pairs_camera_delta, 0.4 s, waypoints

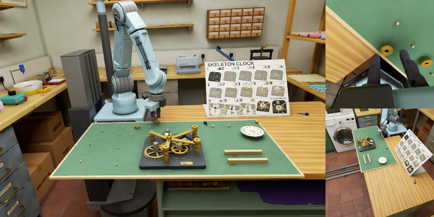R -24 37 1065, 4 92 38, -53 35 -77, 36. Base. Camera 482, -5 -92 -38

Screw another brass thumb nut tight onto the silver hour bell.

position x=+1 y=+19 z=+6 rotation rx=+0.0 ry=+0.1 rz=+0.0 | base forward=+0 left=+0 turn_left=+0.0
